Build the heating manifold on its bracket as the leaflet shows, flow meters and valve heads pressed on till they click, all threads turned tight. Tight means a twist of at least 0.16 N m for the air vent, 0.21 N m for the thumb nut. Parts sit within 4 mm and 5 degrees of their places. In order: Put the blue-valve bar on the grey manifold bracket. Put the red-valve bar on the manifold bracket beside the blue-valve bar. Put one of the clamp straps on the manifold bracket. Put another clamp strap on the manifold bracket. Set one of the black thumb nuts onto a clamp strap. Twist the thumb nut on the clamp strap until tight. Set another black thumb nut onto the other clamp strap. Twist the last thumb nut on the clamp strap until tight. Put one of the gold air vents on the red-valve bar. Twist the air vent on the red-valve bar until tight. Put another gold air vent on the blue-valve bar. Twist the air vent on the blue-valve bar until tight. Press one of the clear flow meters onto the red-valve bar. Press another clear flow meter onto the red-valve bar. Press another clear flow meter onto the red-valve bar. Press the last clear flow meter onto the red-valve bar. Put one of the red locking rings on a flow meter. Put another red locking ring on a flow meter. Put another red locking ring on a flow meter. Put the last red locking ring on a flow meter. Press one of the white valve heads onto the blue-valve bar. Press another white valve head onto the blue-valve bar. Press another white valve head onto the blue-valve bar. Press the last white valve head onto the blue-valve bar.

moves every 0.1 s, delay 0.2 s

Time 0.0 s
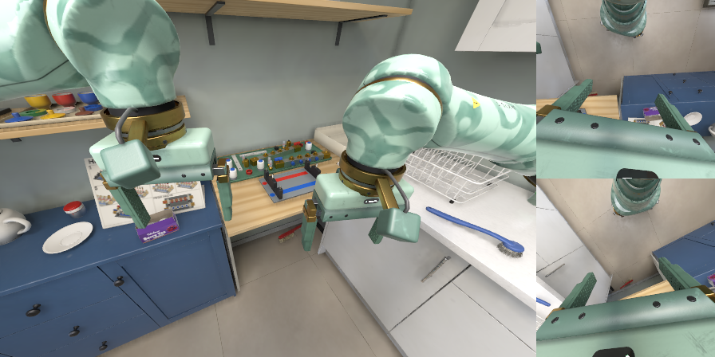C536 R530566298500600500400500491110e600529300 L469552298500600499401500490110e399511284 E494536

hold
L492500501500499500500
L480500502500497500500
L465499503500495500500
R499499499 L455499504500493500500
L449501503500492500500
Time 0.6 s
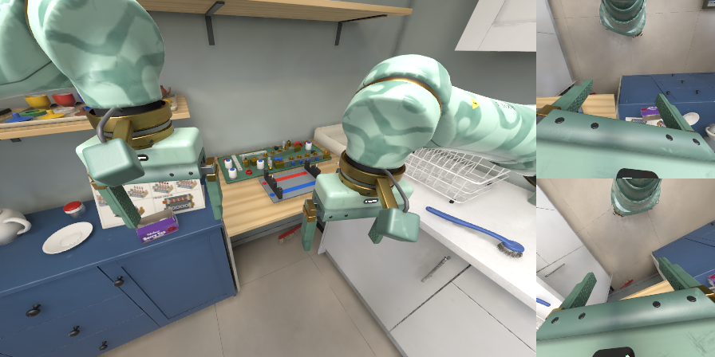C536 R530566298500600500400500491110e600529300 L463552298500600499401500487110e396512282 E494536

L448502501500492500500
L447504498500491501500
L448505494500491501500
L449508489500492501500
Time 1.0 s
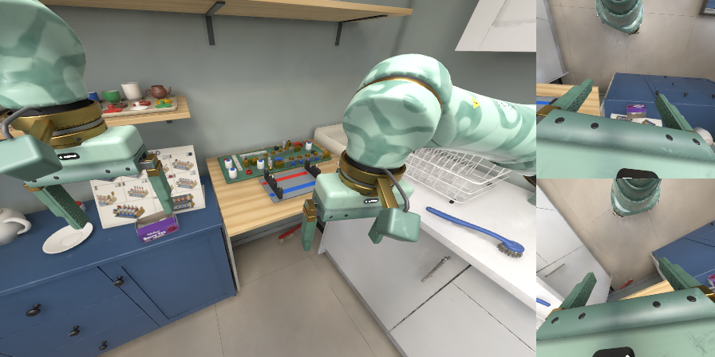C536 R530566298500600500400500491110e600529300 L443553300501600499403501476110e382515270 E494536

L450510484500492501500
L453512480500492501500
L454514476500492501500
L458516473500493501500
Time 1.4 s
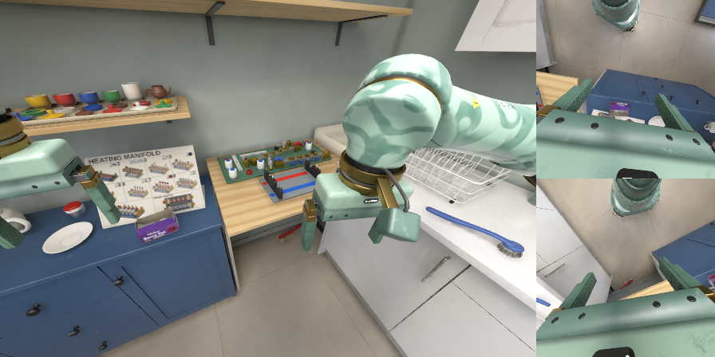C536 R530566298500600500400500491110e601529300 L422556295501600499406501465110e369520253 E494536

L460517469500493501500
L463518466500493501500
L467519464500494501500
L472519467499495501500
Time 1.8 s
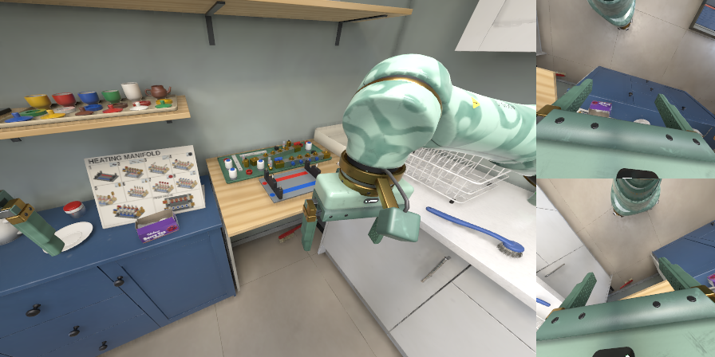C536 R530566298500600500400500491110e601529300 L404563284501600500411501455110e361531234 E494536

L478516473499496500500
L482513477500496500500
L481512477500496501500
Re500500501 L477515471499495501500e514486446
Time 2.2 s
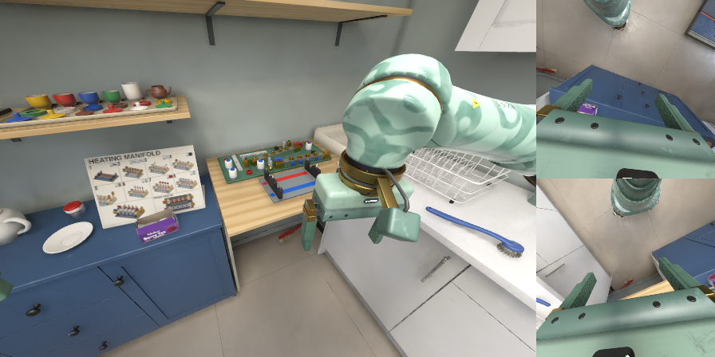C536 R530566298500600500400500491110e601529300 L393571272501600500414501449110e360544215 E494536

L474517466499495501500e520479440
L476515469500496501500e523477447
L482511478500497501500e519479463
L490506488
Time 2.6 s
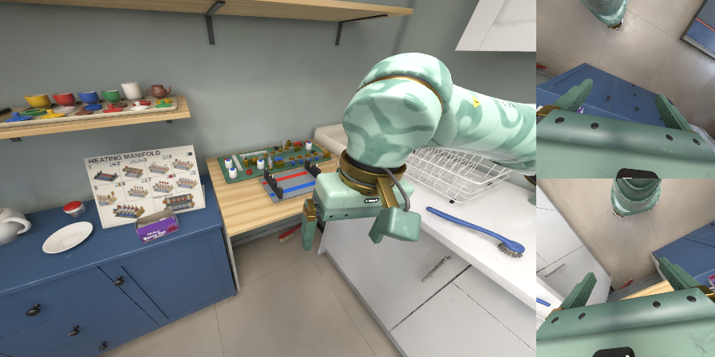C536 R530565298500600500400500491110e600529300 L383577260500600500418500443110e366541194 E494536

L497502496
hold
hold
hold
